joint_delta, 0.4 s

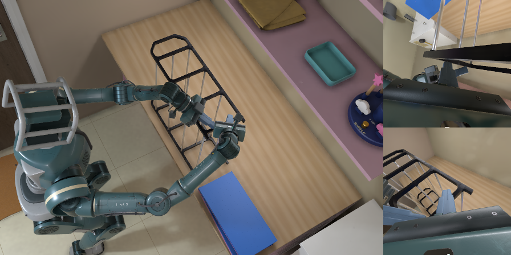R joints 99 26 -61 45 -69 72 -41, 677 -140 420, 44 75 -49, 87 -50 2, 0. L joints 85 -11 -37 65 41 -76 10, 602 -146 421, 63 -60 -49, 70 72 2, 0. Torso joints 310. Base. Camera 153 -778 1728, 25 43 -87, 93 -36 8

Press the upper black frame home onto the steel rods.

R514475488448493532492501 L518487500454512480490501 T497 B500500500
